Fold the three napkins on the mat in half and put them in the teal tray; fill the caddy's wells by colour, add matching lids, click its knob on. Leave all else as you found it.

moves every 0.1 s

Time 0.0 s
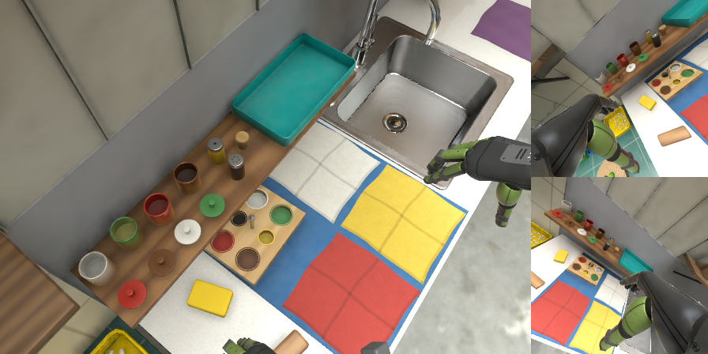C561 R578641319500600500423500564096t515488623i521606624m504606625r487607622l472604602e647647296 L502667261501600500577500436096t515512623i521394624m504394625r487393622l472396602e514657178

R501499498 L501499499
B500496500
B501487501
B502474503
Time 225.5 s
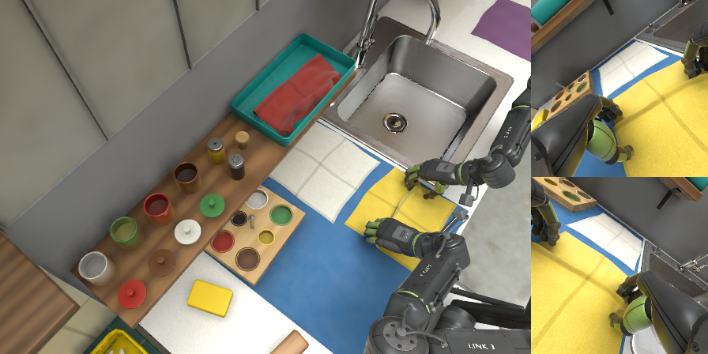C561 R611756380492599494422497562038t515525624i521575625m504581625r488574622l472575609e684704425 L582754344502599511578505438059t515490624i521417626m504416625r488416621l473414609e554679268

R501494499501500502500 L500499500501499501500
R500492500i500499500r500498500l500499500
R500493500501500501500t500490500i500504500m500500501r500507500l501507500 L501499499500500500500
R501494500501500501500t500487500i500508500m500504501r500511500l501508500
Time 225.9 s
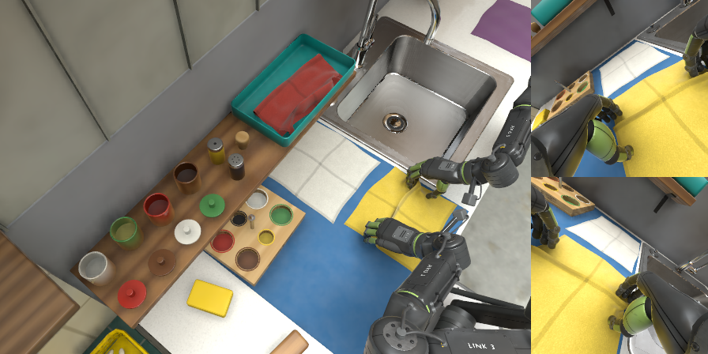C561 R611754380490599496422495562045t515518624i521578626m504580625r488577622l472579609e684703425 L582753344501599512578506438059t515490624i521417626m504416625r488416621l473414609e554679268

hold
Rl500505500
hold
hold
R499499500501500501500 L500499501501500501500
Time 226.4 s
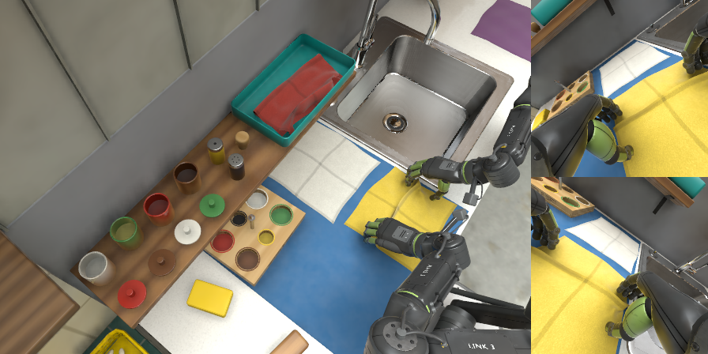C561 R611753380489599496422494562058t515511624i521583626m504583626r488584622l473586609e684703425 L582753344501599512578506438059t515490624i521417626m504416625r488416621l473414609e554679268

R498499502502500503500 L499499502502500502500
R497499504503500504500 L499499504503500504500
R496498505503500504500 L498499505503500505500
R495499506504500505500 L497499505504500505500
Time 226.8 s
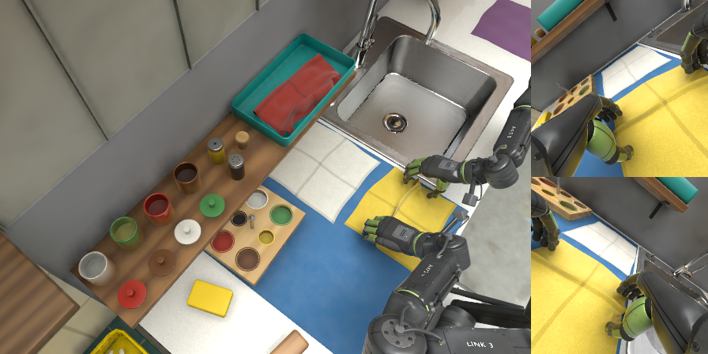C561 R609753382485599500422488562058t515511624i521583626m504583626r488584622l473586609e685704425 L580753345496599515578512439059t515490624i521417626m504416625r488416621l473414609e554680269

R495499506504500505500 L497498505504500505500
R497499504503500504500 L497499504503500504500e500501504
R498500503502500503500 L498500503502500503500e500500504
R499502502 L499501502e500502502
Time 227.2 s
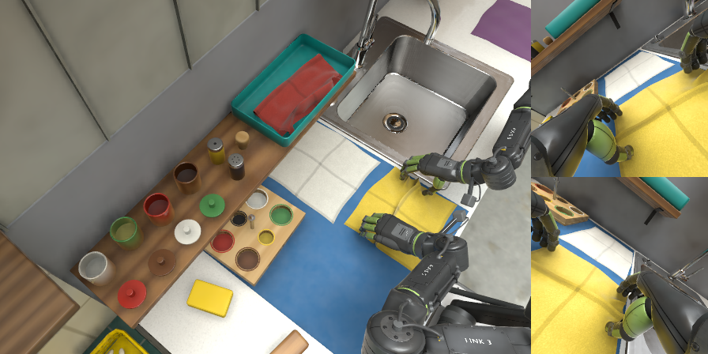C561 R606753384478598504423481561058t515511624i521583626m504583626r488584622l473586609e686705425 L579753348491598520577520439059t515490624i521417626m504416625r488416621l473414609e554681271

R499503501 L500503501e500502502
R500504500 L501504500
R501503499 L501504499
R502503498
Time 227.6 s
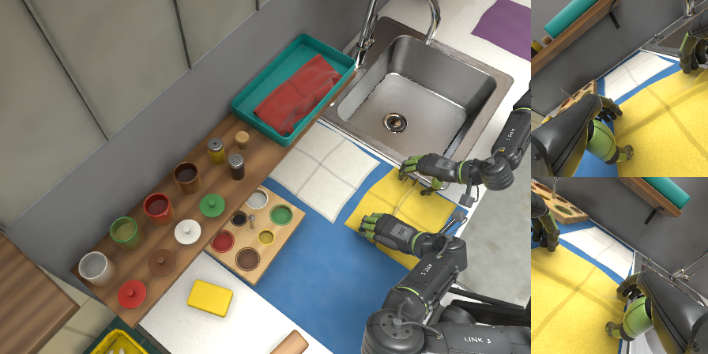C561 R606754384478597504423480561057t515511624i521583626m504583626r488584622l473586609e686705425 L579755348490597520577520439058t514489624i521417626m504416625r488416621l473414609e554682271

R502503498 L501503498
R503503497t500498501 L501503498
R505503495500500499500t500497501 L502503497500500499500t501502501
R507503493t500495501e499500500 L504503496
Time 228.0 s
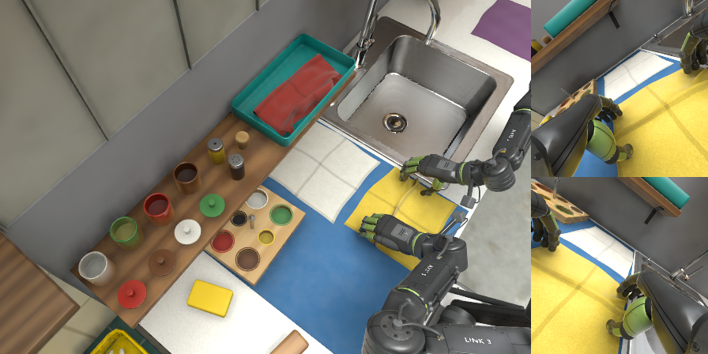C561 R607755384478598504423481561053t515516624i521583626m504583626r488584622l473586609e686706425 L579755348491598520577519439056t515487624i521417626m504416625r488416621l473414609e554683271

R509503492t500492500 L505503495499500500500t501504501
R510503492499500499500t501489500 L505503494499500500500t501506501
R511503491499500498500t501488500 L506503494499500499500t500508500
R511502491499500498500t500486500 L507503494t500511500
